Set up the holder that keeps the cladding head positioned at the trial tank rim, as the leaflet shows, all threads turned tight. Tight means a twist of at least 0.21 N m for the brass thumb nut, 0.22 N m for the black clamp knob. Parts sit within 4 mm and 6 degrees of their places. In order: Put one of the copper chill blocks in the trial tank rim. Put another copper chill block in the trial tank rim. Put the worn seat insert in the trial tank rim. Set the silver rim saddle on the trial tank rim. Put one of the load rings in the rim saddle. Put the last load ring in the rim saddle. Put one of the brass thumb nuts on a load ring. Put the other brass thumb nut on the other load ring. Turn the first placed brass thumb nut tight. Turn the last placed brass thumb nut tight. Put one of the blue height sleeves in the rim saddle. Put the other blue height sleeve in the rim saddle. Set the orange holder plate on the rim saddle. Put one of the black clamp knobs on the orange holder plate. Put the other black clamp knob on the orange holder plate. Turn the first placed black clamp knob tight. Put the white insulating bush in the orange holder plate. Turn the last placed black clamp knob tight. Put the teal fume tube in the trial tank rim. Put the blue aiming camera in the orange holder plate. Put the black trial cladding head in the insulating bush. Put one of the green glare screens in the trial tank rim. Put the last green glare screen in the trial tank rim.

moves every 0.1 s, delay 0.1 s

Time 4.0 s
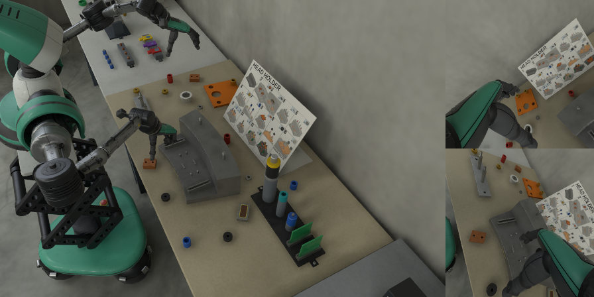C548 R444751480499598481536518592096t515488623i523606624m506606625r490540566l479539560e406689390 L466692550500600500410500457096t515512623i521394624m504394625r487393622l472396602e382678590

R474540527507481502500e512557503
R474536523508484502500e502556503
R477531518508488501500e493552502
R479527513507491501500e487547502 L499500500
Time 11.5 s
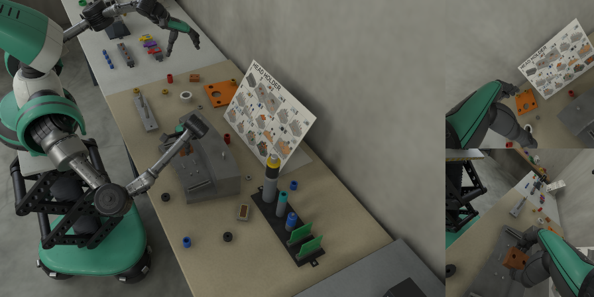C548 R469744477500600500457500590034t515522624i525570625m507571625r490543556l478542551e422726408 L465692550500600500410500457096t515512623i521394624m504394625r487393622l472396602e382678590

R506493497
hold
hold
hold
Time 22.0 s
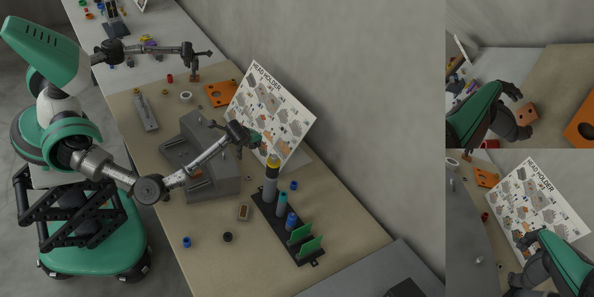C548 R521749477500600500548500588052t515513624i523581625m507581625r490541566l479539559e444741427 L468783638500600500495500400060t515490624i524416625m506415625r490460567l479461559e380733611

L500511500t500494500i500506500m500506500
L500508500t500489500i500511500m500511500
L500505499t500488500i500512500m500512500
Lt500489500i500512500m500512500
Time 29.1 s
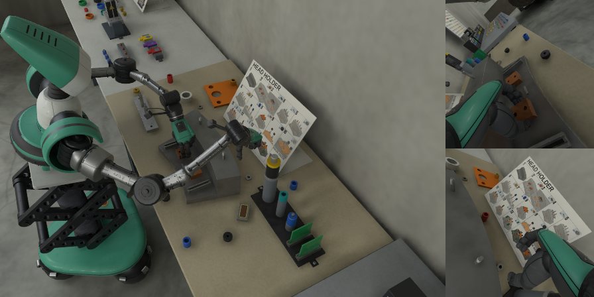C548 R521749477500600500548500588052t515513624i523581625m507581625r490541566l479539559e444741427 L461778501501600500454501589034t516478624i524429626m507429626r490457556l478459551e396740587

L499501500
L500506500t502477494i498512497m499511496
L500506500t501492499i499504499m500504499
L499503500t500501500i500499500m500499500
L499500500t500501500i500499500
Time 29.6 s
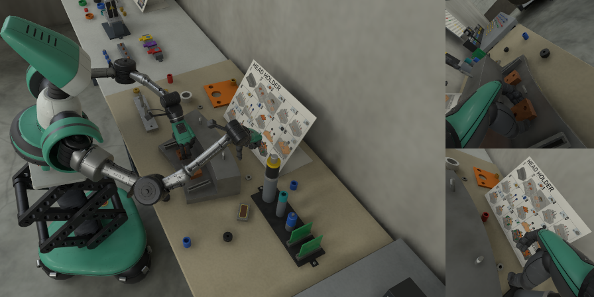C548 R521749477500600500548500588052t515513624i523581625m507581625r490541566l479539559e444741427 L461779501502600500454501589036t515479625i524429626m507428626r490457556l478459551e396741587

L499499500t500501500i500498500m500498500
L500498500t500502500i500498500m500498500
Lt500505500i500495500m500495500r500501501l500501501
Lt500508500i500493500m500493500r500501502l500501504
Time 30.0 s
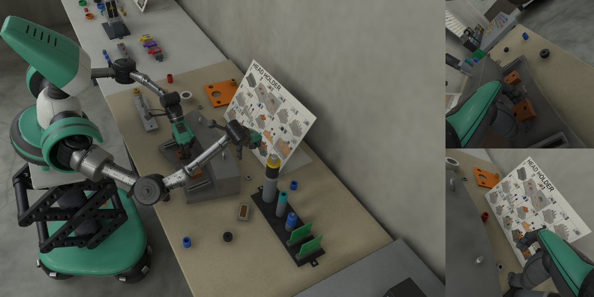C548 R521749477500600500548500588052t515513624i523581625m507581625r490541566l479539559e444741427 L461779501502600500454501589041t515481625i524426626m507426626r490457556l478459551e396741587

Lt500505500r500502506l500501503
Lr500501504l501501506
Rt500498500i500501500m500502500 Lr500502506l501501504
R495499497500503500500t500496500i500504500m500504500 L499497500r500501505l501501504
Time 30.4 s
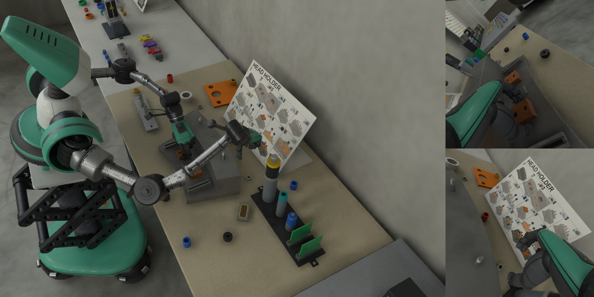C548 R521749477500600500548500588052t515513624i523581625m507581625r490541566l479539559e444741427 L461779501502600500454501589053t515487625i524420626m507419626r490459561l478460556e396741587

R490500492500507500500 L499493500l500500502
R483500486500512500500 L500486500
R477500481500516500500 L500480500
R470499475501520500500 L499473501r500500501
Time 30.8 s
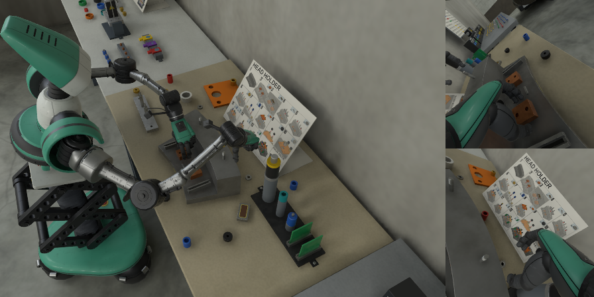C548 R516749473500600500558500581059t515510624i523584625m507584625r490541566l479539559e438743418 L461776501502600500454501589053t515487625i524419626m507419626r490460565l479461559e396739587

R466499470501524500500 L499467503
R473500469500523500500 L498467507500498500500e500482505
R484500470500520501500 L498471512500497500500
R493500471500518501500e468452470 L498476515500496500500
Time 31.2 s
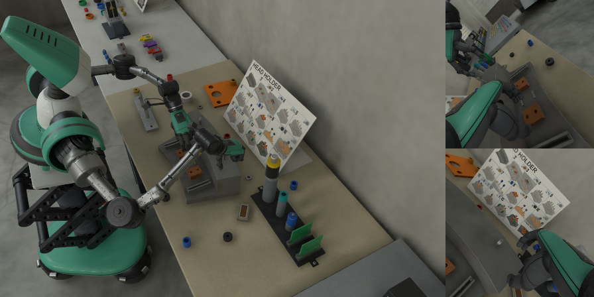C548 R505750462501600500580499559060t515510624i523584625m507584625r490541566l479539559e423735400 L460763502502600500453501588053t515487625i524419626m507419626r490460566l479461559e396732589

R497500472500517500500e466431476 L499477516500495500500
R508501471499519500500e478448488 L498476525500493500500
R521502468500523500500e501503500 L496475537500491501500
R531509469500525500500e521550511 L495477547500490501500
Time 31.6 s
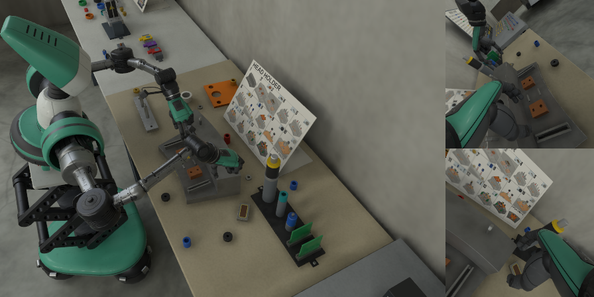C548 R506750450500600500593500537060t515510624i523584625m507585625r490541566l479539559e415719394 L459754511502600500446501584053t515487625i524419626m507419626r490460566l479461559e393728595

R533522472500528500500e521554514 L495482557500488501500
R529538475499531501500e515541514 L493486566500487501500
R520544483499529500500 L491491572500486501500
R511543490498523499500 L491497574500486500500
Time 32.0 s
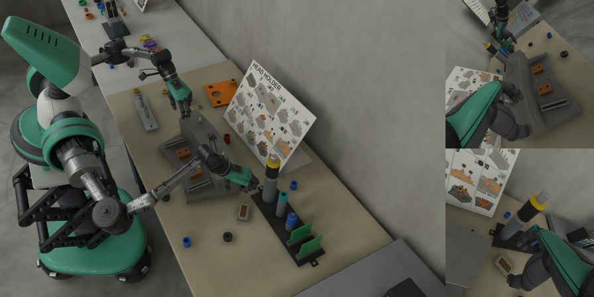C548 R518761439500600501600500498060t515510624i523584625m507585625r490541566l479539559e422736399 L458747535501600500432501574053t515487625i524419626m507419626r490460566l479461559e382727610

R505538495499514499500 L491501574501485501500e460502531
R502533498 L492502574501485501500e460500527
R501524499 L492501573500485501500e462500522
R500516500 L492502573500486501500e464502518
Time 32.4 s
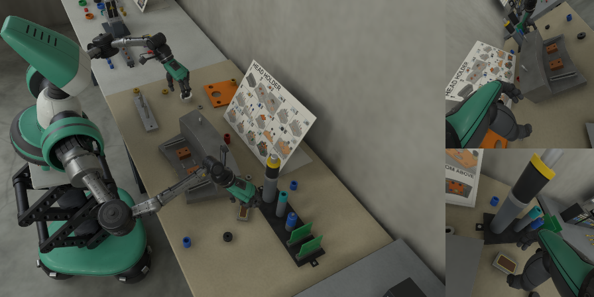C548 R520775437500600501598500481060t515510624i523584625m507585625r490541566l479539559e421740399 L455747565501600500419501558053t515487625i524419626m507419626r490460566l479461559e366728621

R500507500 L491502574500486500500e466501515
L491503574500485500500
L492502572500485500500
L492501569501486501500
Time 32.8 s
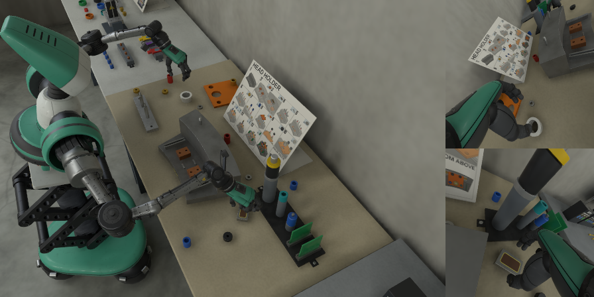C548 R520778437501600500598499481060t515510624i523584625m507585625r490541566l479539559e421740399 L452748595501600499408501540053t515487625i524419626m507419626r490460566l479461559e353729627

L493501562501488501500
L494502554501489500500
L495501544500491500500e491498502
L495501536500493500500e494496502
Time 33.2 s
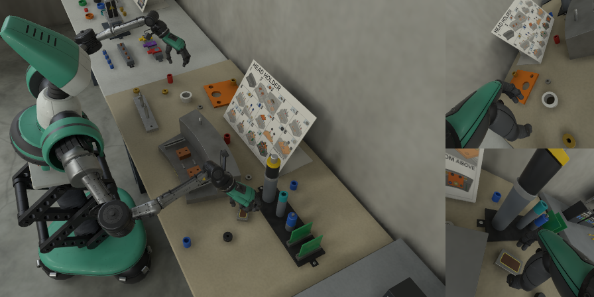C548 R520778437501600500598499481060t515510624i523584625m507585625r490541566l479539559e421740399 L451749619500600500403500524053t515487625i524419626m507419626r490460566l479461559e348729628

L497500526500495500500
L498500518501496500500
L499499510
hold
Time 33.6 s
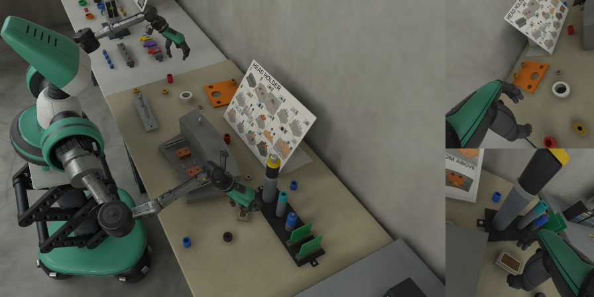C548 R520778437501600500598499481060t515510624i523584625m507585625r490541566l479539559e421740399 L450749629500600500402500518053t515487625i524419626m507419626r490460566l479461559e347728629

hold
hold
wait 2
L501500499
hold
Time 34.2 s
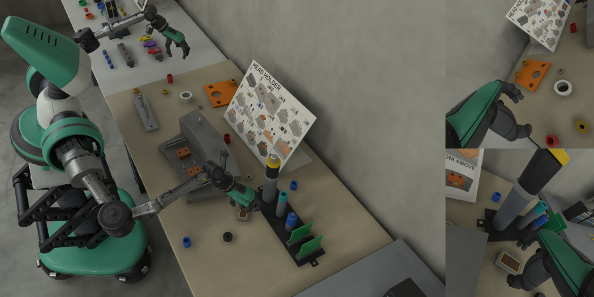C548 R520778437501600500598499481060t515510624i523584625m507585625r490541566l479539559e421740399 L450749629500600500402500517053t515487625i524419626m507419626r490460566l479461559e347728629

hold
hold
R500505501499500501500
R500511501
R500516501
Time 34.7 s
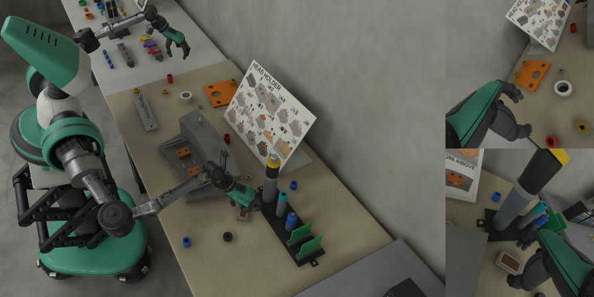C548 R520780437500600500598500481060t515510624i523584625m507585625r490541566l479539559e422741400 L450749629500600500402500517053t515487625i524419626m507419626r490460566l479461559e347728628

R500516499500501500500t500504500i500497500m500497500
R499514500t500509500i500492500m500491500
R499510500t500513500i500488500m500488500
R500505500t500511500i500488500m500488500
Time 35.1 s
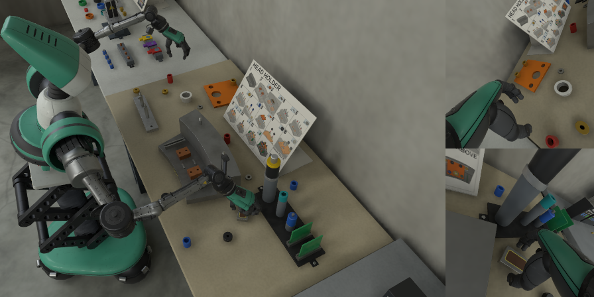C548 R520786437499600500598500480049t515515624i523579626m507579626r490541566l479539559e421743400 L450749629500600500402500518053t515487625i524419626m507419626r490460566l479461559e347728628

Rt500510500i500488500m500489500
Rt500503499i500497499m500497499
Rt501518496i499492498m499492497r500500498l500500498
Rt503532489i498487496m499487494r500500497
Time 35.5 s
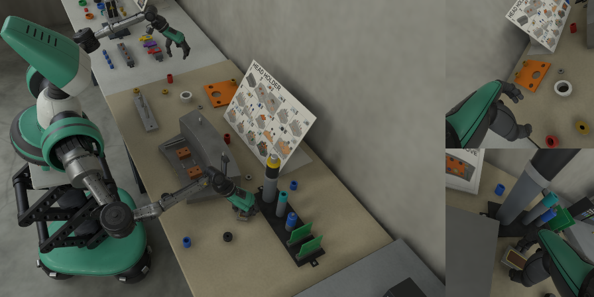C548 R520786437500600500598500480036t515521624i524572625m507572625r490541565l479539559e421743400 L450749629500600500402500518053t515487625i524419626m507419626r490460566l479461559e347728628

Rt503535487i498484495m499484493l501500497
Rt504536487i498481495m499481493r500500497
Rr500500497l501501498
Rl501501498
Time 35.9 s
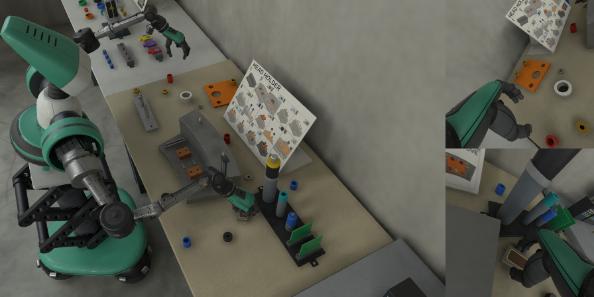C548 R520787437500600500598500480034t515523624i523571625m506571625r490541562l479539556e421743400 L450749629500600500402500518053t515487625i524419626m507419626r490460566l479461559e347728628

Rr500500497l500500498
Rm500482494l500500498
R500498500
R500496500t503534488i499482495m499483494r500501498l500501498
R500493500
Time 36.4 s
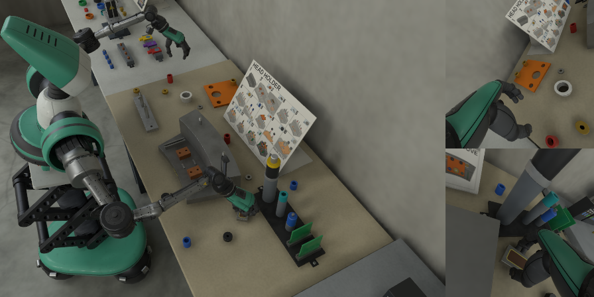C548 R520786437499600500598501480034t515522624i523571625m507571626r490541558l479540553e421743400 L450750629500600500402500518053t515487625i524419626m507419626r490460566l479461559e347728628

R500488500
R499481500t503532489i498483496m500484494r499501498l500501499
R499475501
R498467502500498500500l500501499
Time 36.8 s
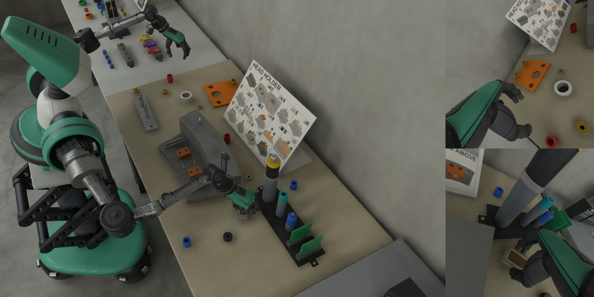C548 R520780437500600500598500480034t515522624i524571626m507571626r490542556l478541551e422742400 L450749629500600500402500518053t515487625i524419626m507419626r490460566l479461559e347728628

R496461503500496500500t503531489i498484495r500501499
R494458505500487500500
R493461506500475500500t503530490m499485494
R491464508500464500500
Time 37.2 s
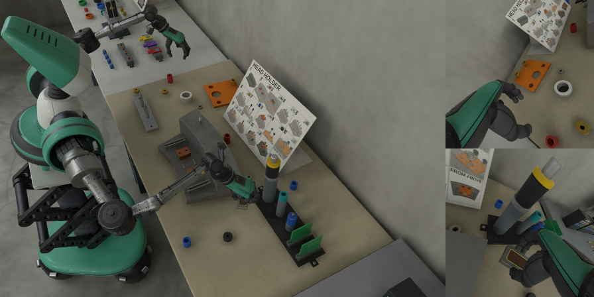C548 R518765439499600499600501498034t515522624i523571625m507571625r490543556l478542551e421737399 L450749629500600500402500518053t515487625i524419626m507419626r490460566l479461559e347728628

R489465510501459500500t503532489m499484494
R485466513501457500500
R483468516501456500500
R480472518501456500500t503533489i499483496
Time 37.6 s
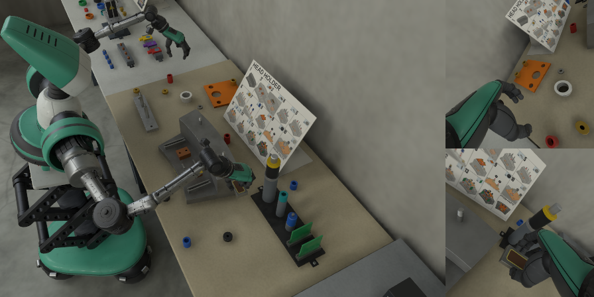C548 R513753444500600499585501553034t515522624i523571625m506571625r490543556l478542551e422735399 L450749629500600500402500518053t515487625i524419626m507419626r490460566l479461559e347728628

R478475520501456500500
R475478522501456501500
R474481524501455501500
R473484525501455501500
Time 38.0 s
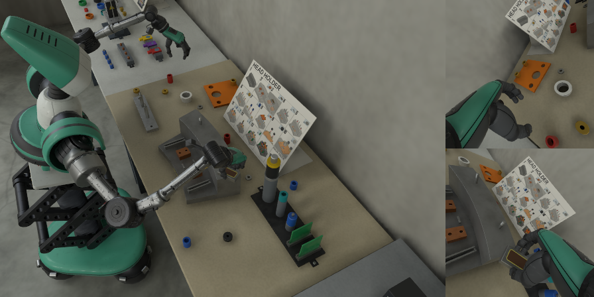C548 R504744452501600500538500592034t515522624i524571626m506571625r490543556l478542551e430739406 L450749629500600500402500518053t515487625i524419626m507419626r490460566l479461559e347728628

R472487525500455500500t503531489i498484495e521499524
R471489526500456500500e516490518
R471491526500456501500e513483514
R471493525500457501500e512482513
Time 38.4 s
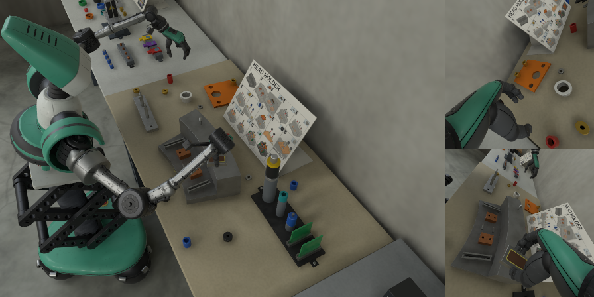C548 R493739462502600500478501598034t515522624i524571625m506571625r490543556l478542551e437736414 L450749629500600500402500518053t515487625i524419626m507419626r490460566l479461559e347728628

R473496524500459501500t503533489e511482512
R474498524501461501500e508475508
R475501523501462501500e505470506
R474503522500462501500e504465507
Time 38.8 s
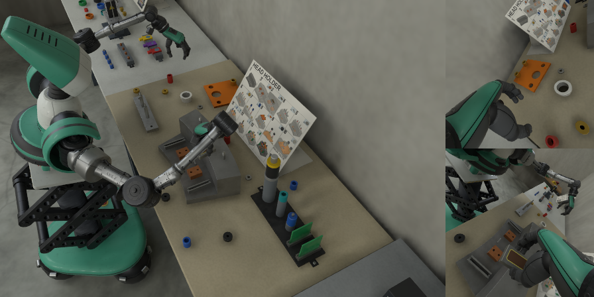C548 R483739472501600500430501571034t515522624i524571625m506571625r490543556l478542551e440727417 L450750629500600500402500518053t515487625i524419626m507419626r490460566l479461559e347728628

R473508522500460501500e504465510
R473512522500458500500e505464514
R476517522501457500500e505468517
R478522520500457500500e506473521
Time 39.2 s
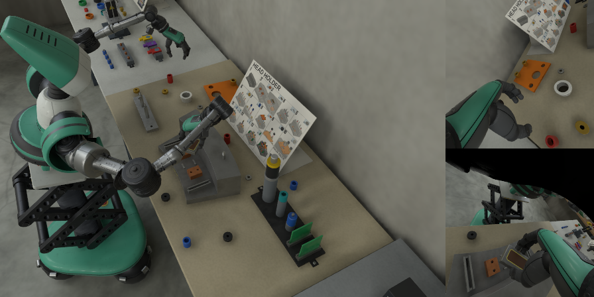C548 R473744481501600501402501521034t515522624i524571625m506571625r490543556l478542551e442713422 L450750629500600500402500518053t515487625i524419626m507419626r490460566l479461559e347728628

R481527516500457500500e506479523 Le499498500
R484529512500458500500e506484523
R488532509500466500500e505493517
R492531507500475500500e505499513
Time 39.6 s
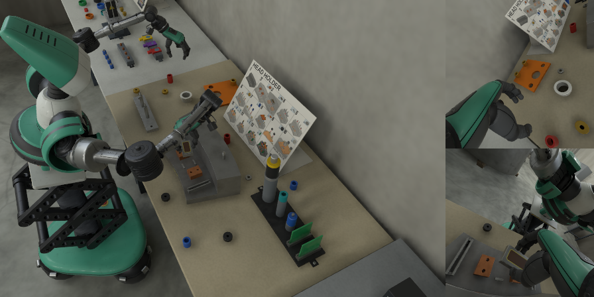C548 R466757487500600500406500466034t515522624i524571625m506571625r490543556l478542551e444707430 L450750629500600500402500518053t515487625i524419626m507419626r490460566l479461559e347728629

R494531505501486500500e504504507
R496530502
R497525501500499500500
R499517500
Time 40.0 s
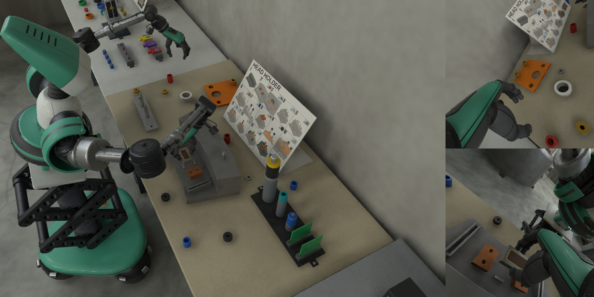C548 R465769488500600501411500455034t515522624i524571625m506571625r490543556l478542551e446710432 L450750629500600500402500518053t515487625i524419626m507419626r490460566l479461559e347728629

R499508500
R499502500
hold
hold
hold
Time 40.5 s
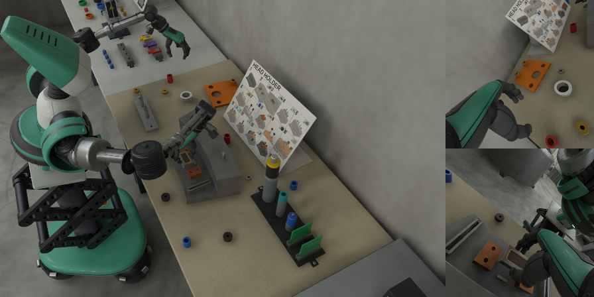C548 R465772488500600500411500454034t515522624i524571625m506571625r490543556l478542551e446711432 L450749629500600500402500518053t515487625i524419626m507419626r490460566l479461559e347728628

R503499501
R506500503
R507501503500499500500
R506501502
R503500501
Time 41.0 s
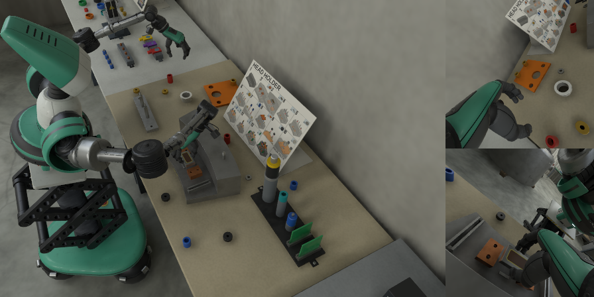C548 R467772489500600500411500454034t515522624i524571625m506571625r490543556l478542551e447711434 L450750629500600500402500518053t515487625i524419626m507419626r490460566l479461559e347728628

hold
R499500500
R500502500
R500503500
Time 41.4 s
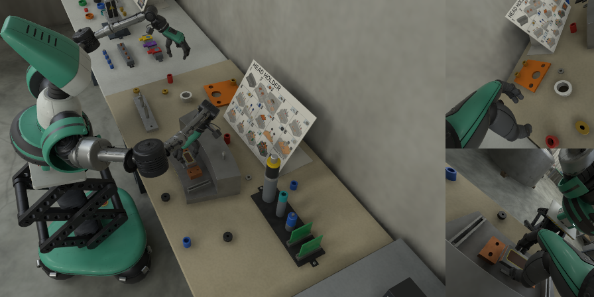C548 R468773489500600500411500454034t515522624i524571625m506571625r490543556l478542551e447711435 L450749629500600500402500518053t515487625i524419626m507419626r490460566l479461559e347728628

R500503500
R499503500
R499503500
hold
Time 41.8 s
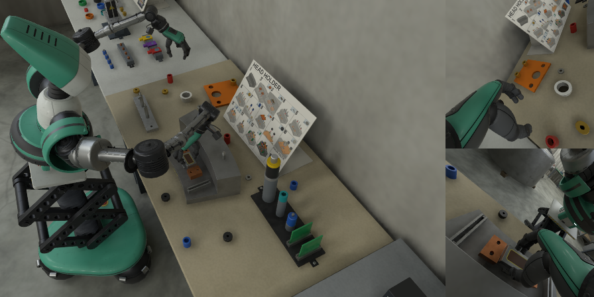C548 R468775489500600500411500454034t515522624i524571625m506571625r490543556l478542551e447712435 L450750629500600500402500518053t515487625i524419626m507419626r490460566l479461559e347728628

hold
hold
R500502500
R500505499
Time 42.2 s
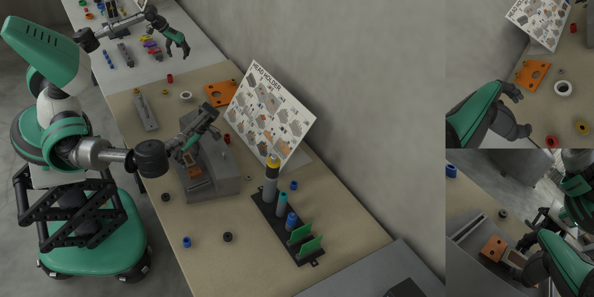C548 R468776490500600501411500454034t515522624i524571625m506571625r490543556l478542551e447712435 L450749629500600500402500518053t515487625i524419626m507419626r490460566l479461559e347728628

R500506499
R499506500t502525493i498487497m500488496e500499501
R499504500t501509498i499496499m500496499
R499502500t500499500i500501500m500501500
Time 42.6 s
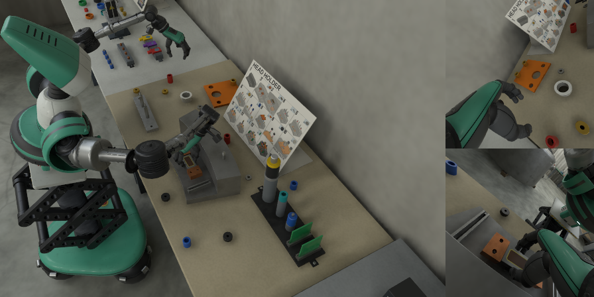C548 R468779489500600500411500454035t515521624i523571625m507571626r490543556l478542551e448713436 L450749629500600500402500518053t515487625i524419626m507419626r490460566l479461559e347728628

R500498500t500499500
R500496500t500499500i500502500m500502500
Rt500499500i500502500m500502500
Rt500494500i500506500m500506500r500499501l500499501
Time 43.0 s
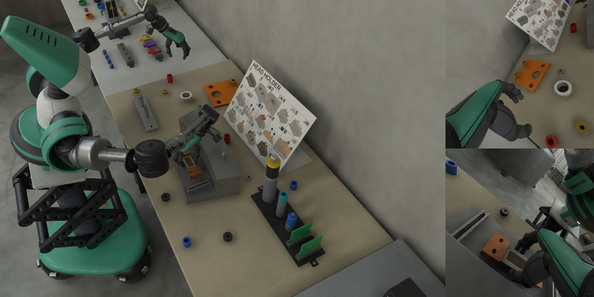C548 R468778489500600501411500454039t515519624i524574625m507574626r490543556l478542551e447713435 L450749629500600500402500518053t515487625i524419626m507419626r490460566l479461559e347728628

Rt500493500i500507500m500506500r500497503
Rt500495500i500504500r500498506l501498505
Rr500499504l501499503
R499498500r500500503l501499506
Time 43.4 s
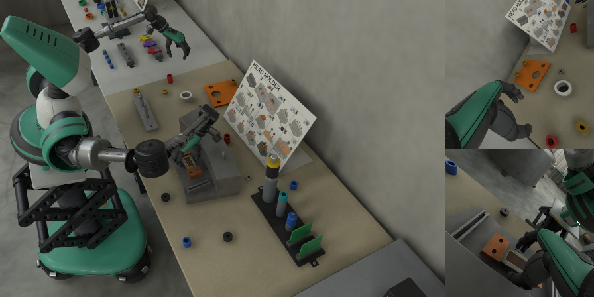C548 R468778489500600500411500454051t515513624i524580625m507579626r490540561l479540555e447713435 L450750629500600500402500518053t515487625i524419626m507419626r490460566l479461559e347728628

R499496500r500501504
R500493500t500501500l500499504
R500490500r500501503l500500502
R500487500r500500502
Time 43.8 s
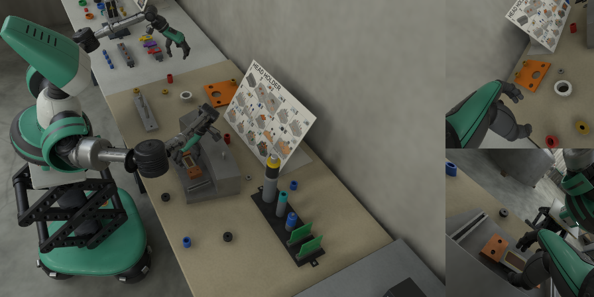C548 R468776489500600501411500454051t515514624i524579625m507580626r490541565l478539559e447712435 L450750629500600500402500518053t515487625i524419626m507419626r490460566l479461559e347728628

R500483500
R499479501r500499501
R497474504e498488502
R491472512
